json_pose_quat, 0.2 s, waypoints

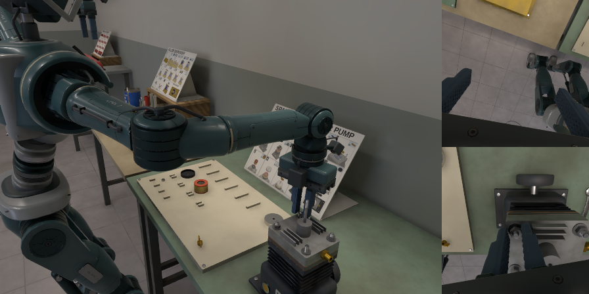R 398 -604 199, 0 0 -100, 13 -99 0, 17. L 283 395 512, 0 0 -100, 0 -100 0, 110. Base. Camera -95 -960 605, 55 73 -40, 80 -60 0
{"right": {"position": [0.398, -0.604, 0.199], "rotation": [0.001, 0.998, 0.067, -0.002], "gripper": 0.017}, "left": {"position": [0.283, 0.395, 0.512], "rotation": [0.000, -1.000, -0.001, -0.001], "gripper": 0.110}, "base": [0.000, 0.000, 0.000]}

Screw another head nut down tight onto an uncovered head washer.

{"right": {"position": [0.398, -0.604, 0.206], "rotation": [0.002, 0.977, 0.215, -0.002]}, "base": [0.000, 0.000, 0.001]}
